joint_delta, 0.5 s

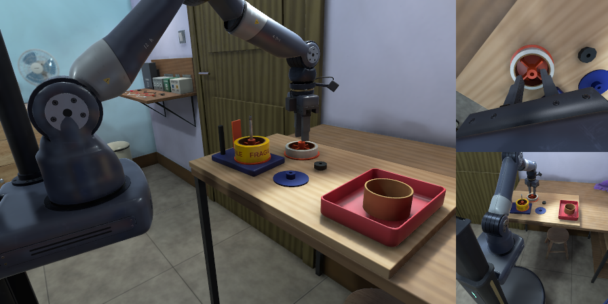R joints -4 57 59 0 64 -162, 637 40 880, 0 0 -100, -24 -97 0, 35. Torso joints 500. Base. Camera 118 -603 1134, 37 86 -34, 90 -42 -8

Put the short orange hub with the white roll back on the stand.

R501519504500476500500 B500500500
